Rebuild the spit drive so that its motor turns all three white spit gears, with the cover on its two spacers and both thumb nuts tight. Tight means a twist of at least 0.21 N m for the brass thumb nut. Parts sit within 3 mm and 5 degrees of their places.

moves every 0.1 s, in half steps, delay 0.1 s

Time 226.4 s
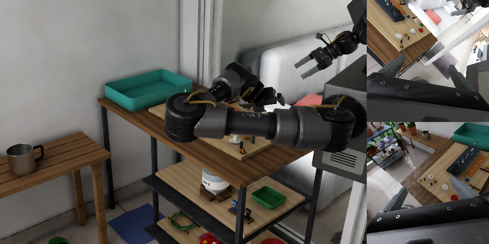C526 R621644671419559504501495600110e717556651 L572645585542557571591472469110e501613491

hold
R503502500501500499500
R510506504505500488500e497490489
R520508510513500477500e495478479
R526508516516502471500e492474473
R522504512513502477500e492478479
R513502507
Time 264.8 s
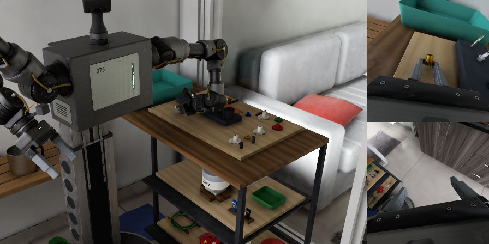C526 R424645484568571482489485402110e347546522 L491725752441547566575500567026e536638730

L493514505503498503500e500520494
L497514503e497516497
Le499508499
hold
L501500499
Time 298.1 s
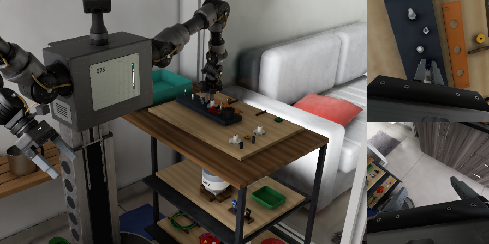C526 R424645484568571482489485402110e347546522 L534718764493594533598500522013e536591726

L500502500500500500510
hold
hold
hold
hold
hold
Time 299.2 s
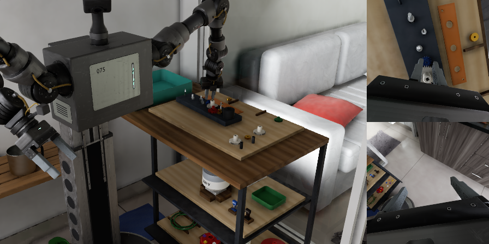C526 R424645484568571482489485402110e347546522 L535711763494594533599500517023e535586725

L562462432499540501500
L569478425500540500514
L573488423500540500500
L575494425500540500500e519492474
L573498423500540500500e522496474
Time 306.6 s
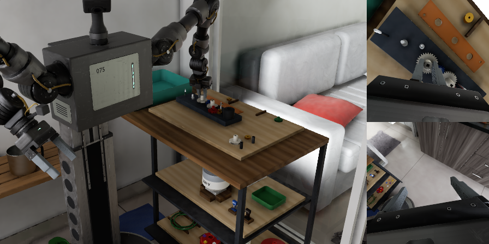C526 R424645484568571482489485402110e347546521 L526715771512595530592500462021e525588734

L500506500
hold
hold
hold
L500504500500500500510
L500504500500500500509
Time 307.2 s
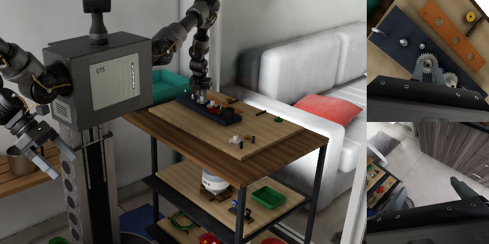C526 R424646484568571482489485402110e347546521 L526715771512595530593500462021e526589734

hold
hold
L500484500
L500460500
L515436495500504500500
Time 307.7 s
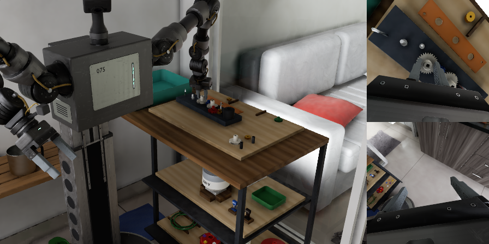C526 R424645484568571482489485402110e347546521 L526714771512595530593500462030e526589734

L543426483500512500500
L577434470500520500500
L602454460500526500500
L616476457500526500500
L621488457501526499500
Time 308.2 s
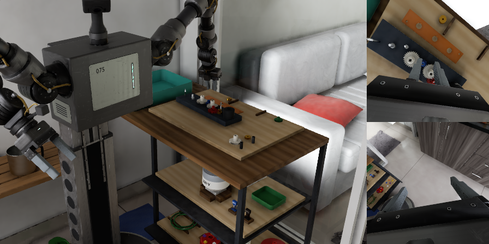C526 R423646484568571482489485402110e347546521 L541700765516595528586500450030e524575727

L620496455501526499500
L618502454501526499500
L620506452501526499500
L618510454501524499500
L618514454501526499500e539534484
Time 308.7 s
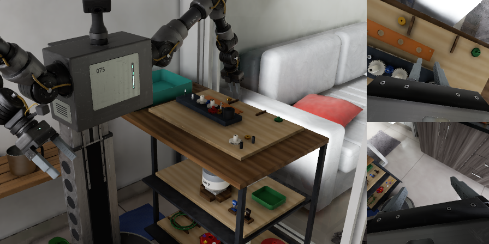C526 R424645484568571482489485402110e347546521 L570700754523594525574500432030e531576722

L618516454501526499500
L618520454501526499500
L617524455500526497500
L617530455500526497500
L614536455501526499500
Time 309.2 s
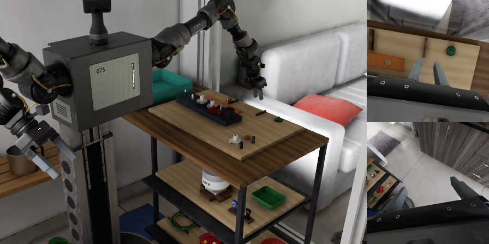C526 R424645484568571482489485402110e347546522 L599705743528594520557500418030e541588720

L600540459501524499500
L579544467501520499500
L563544473500516497500e522578493
L544542481500512497500
L528536490500510497500
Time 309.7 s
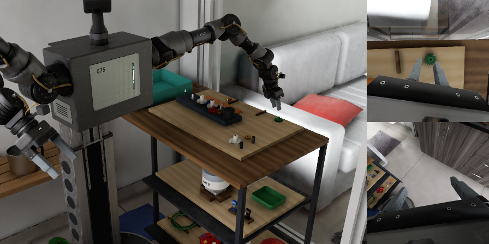C526 R424645484568571482489485402110e347546522 L620715734532594515542500409030e548608718

L513532495500506500500
L504526498
L501516499
L501506499
hold
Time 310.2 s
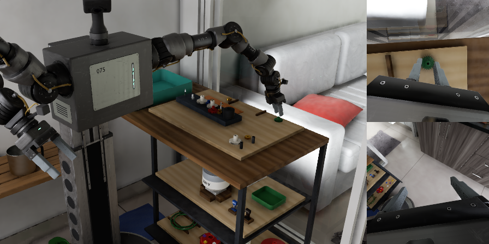C526 R424645484568571482489485402110e347546522 L622721733532594514539500408030e550616717

hold
hold
hold
L500514500
L500526497
L500532497
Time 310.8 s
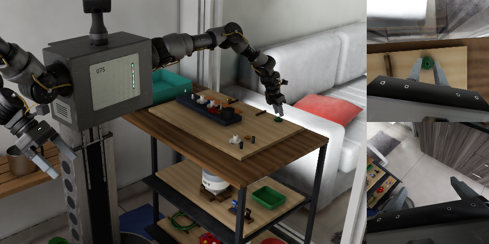C526 R424645484568571482489485402110e347546522 L622723733532594514539500408030e551617716

L500528497
L500518500
hold
hold
L500500500500500500470
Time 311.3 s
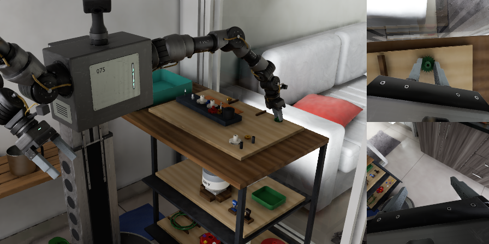C526 R424645484568571482489485402110e347546522 L622728733532594514539500408030e553620713

L501500499
hold
hold
hold
hold
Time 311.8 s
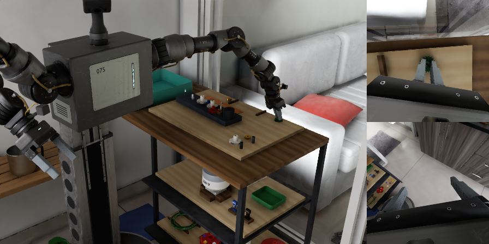C526 R424645484568571482489485402110e347546522 L622728733532594514539500408013e553620713

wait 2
L496476502499498499500
Re500500500 L492456503499496499500e484464523
L481450509500492500500e480452522
L470456515501488501500e490446507
L464462519501486501500
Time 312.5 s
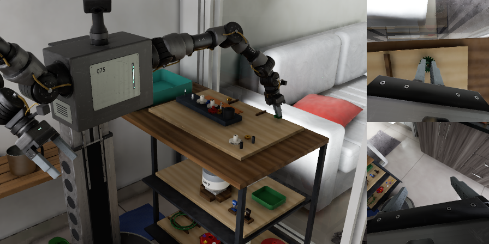C526 R424645484568571482489485402110e347546522 L621721734533593514541499409013e551615717

L463460520500486500500
L443462529500482500500
L421458542500478500500
L403458552500472500500
L395462556499472501500
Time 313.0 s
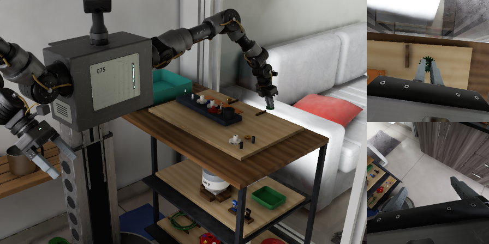C526 R424645484568571482489485402110e347546521 L609712740531593519554500416013e546599718

L395468556500472503500
L395474556501472501500
L396480554501472501500
L392482556500472500500e475462504
L392482556499472501500
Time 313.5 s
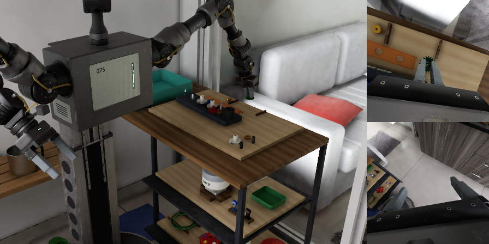C526 R424645484568571482489485402110e347546521 L584704753525593526572500431013e539584720

L392484556499472501500
L393490554500472500500
L393492554500472500500e485488508
L393496554501472501500e489496509
L392498556500472503500e488502513
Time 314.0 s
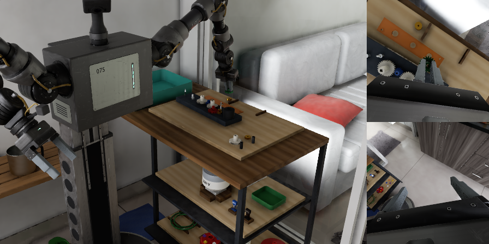C526 R424645484568571482489485402110e347546522 L558701766519593530586499449013e533578722

L393506551500472500500
L392510553500472500500
L400520550500474500500
L414528543501476501500
L440534529501482501500
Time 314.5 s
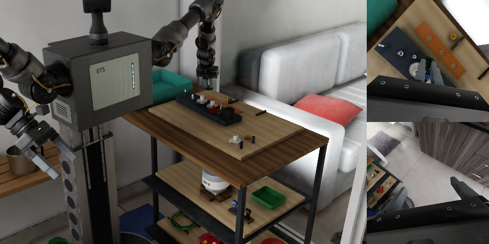C526 R424645484568571482489485402110e347546521 L532703779511593534596500471013e529581727

L471530517
L490526505
L497520500500498500500
L500512500
hold
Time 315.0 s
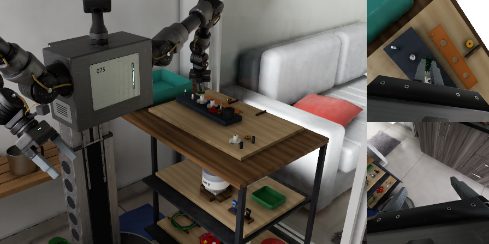C526 R424645484568571482489485402110e347546521 L524710783507593535598500479013e530589731

hold
hold
L500508497
L500514497
L500520497
L500516500
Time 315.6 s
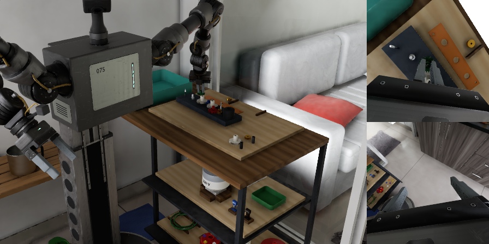C526 R424645484568571482489485402110e347546521 L524712783507593535598500479013e530591732

L500518500
L500518500
L500520500
L500518500
L500514500
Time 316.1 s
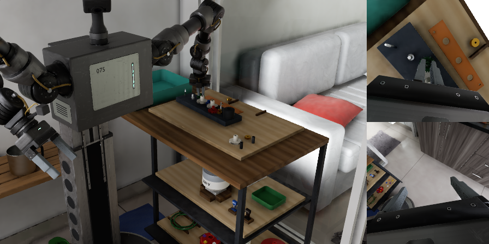C526 R424645484568571482489485402110e347546521 L524716783507593535598500479013e531595732

hold
hold
hold
L500502500500502500510
hold
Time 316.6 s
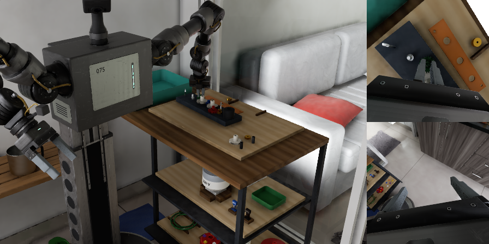C526 R424646484568571482489485402110e347546521 L524718783507593535598500479013e531596733

hold
hold
L500498500
L501478499
L503456494500502500500
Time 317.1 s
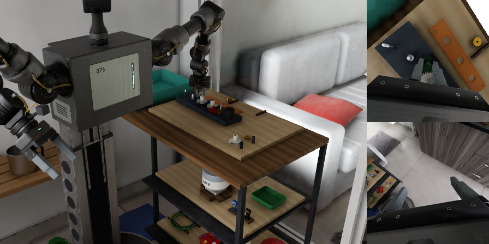C526 R424645484568571482489485402110e347546521 L524718783508593535598500478023e531596733

L510436474499514501500
L519434447497528500508
L529446421497536500500
L534464404499540499513
L539480395499540501500
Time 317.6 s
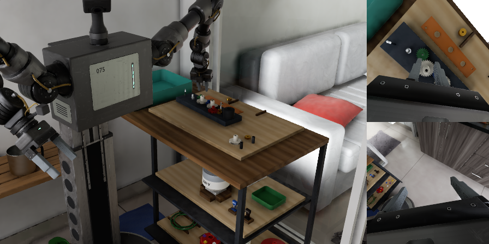C526 R424645484568571482489485402110e347546521 L528705774513594533593500464031e529582728

L539488395499540501500
L539494392499542501500
L539496392497542500500
L542498395497542500500
L547502399497540500500
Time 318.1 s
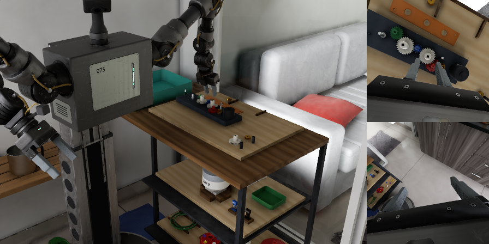C526 R424645484568571482489485402110e347546521 L537702748522594526575500434038e529574722

L554506400499540501500
L558506401499540501500
L557508400499540501500
L549510399499540501500
L544512396499540501500
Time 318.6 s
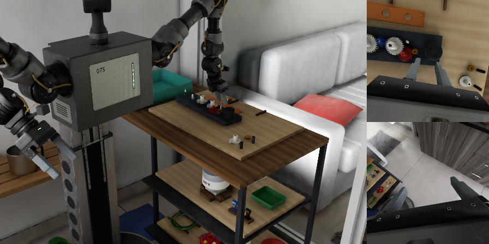C526 R424645484568571482489485402110e347546521 L550703724528594517549500413038e533573718

L541514393499542501500
L535516394499540501500e532526483
L529518391499540501500e536532481
L521522392499540501500e536540484
L515526392499540501500e536550490
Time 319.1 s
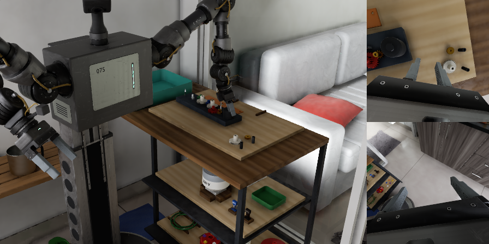C526 R424645484568571482489485402110e347546522 L559706698531595506517500402038e541579713

L510534400499538501500e535562494
L506538416500534500500
L503536446500524500500
L500530473500514500500
L498524490
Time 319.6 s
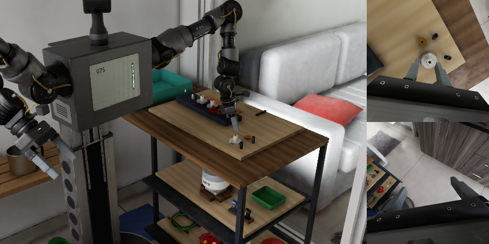C526 R424645484568571482489485402110e347546522 L561714677530595497488501401038e549593712

L497518497
L499512499
hold
hold
hold
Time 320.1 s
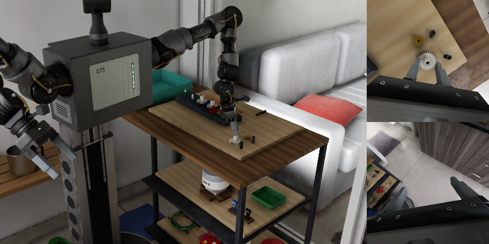C526 R424645484568571482489485402110e347546522 L561718676530595496486501401038e549599714

L500512500
L501528499
L501538499
L501536499
L500522500
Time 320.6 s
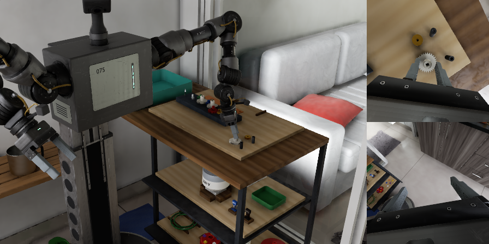C526 R424645484568571482489485402110e347546522 L561723675530595496486500401038e549605716

hold
hold
L499498499499500499462
hold
hold
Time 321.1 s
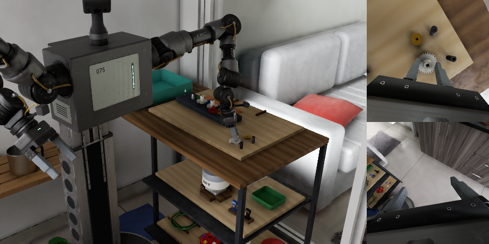C526 R424645484568571482489485402110e347546522 L561725675531595496485500401030e549608718

hold
L500500500
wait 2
L500476500
L500452503500498500500
L501424523500488500500
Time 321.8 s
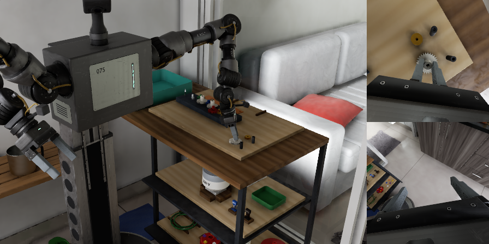C526 R424645484568571482489485402110e347546522 L561724675531595495486500401021e549607717

L498414550501474501500
L494418581500466500500
L489436601500464500500
L481456615500462500500e451426509
L475466619500462500500e455442510
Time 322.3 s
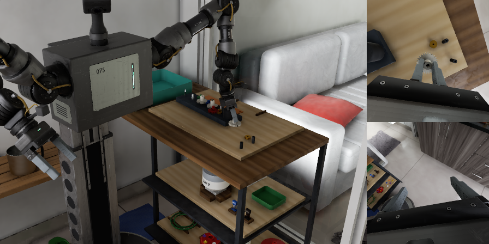C526 R424646484568571482489485402110e347546522 L560706688531595501505500400021e543581712

L467474619501462501500
L461478616501462501500
L451482615500462500500
L445486613500462500500
L438490609500464500500
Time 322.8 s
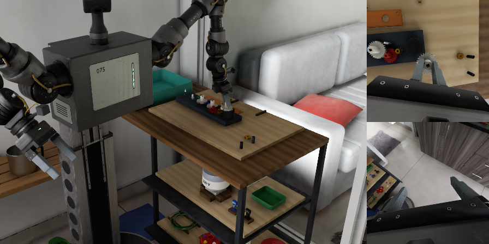C526 R424646484568571482489485402110e347546521 L552700716528595511536500407021e532570717

L434492605501464501500
L428494602501462501500
L427494601501462501500
L428498602500462500500
L434502605501464499500
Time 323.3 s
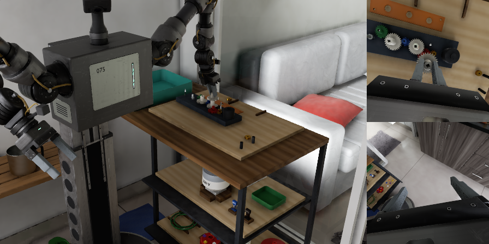C526 R424645484568571482489485402110e347546521 L536698742523595519564500423021e523568723

L438506609500464500500
L444506611501462501500
L448510613501462501500
L451514610501462501500
L454522604500464500500
